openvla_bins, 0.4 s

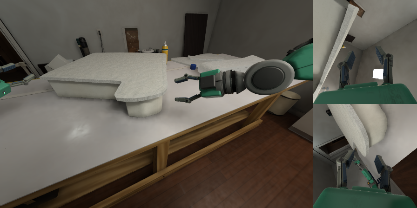R 80 -51 377, -76 5 65, 1 100 -7, 55. L -590 -141 456, 14 -71 69, -73 -55 -42, 56. Base. Camera 375, 0 -79 -61

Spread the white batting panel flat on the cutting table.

121 134 143 171 131 122 122 123 136 150 119 85 157 123 128 128 128
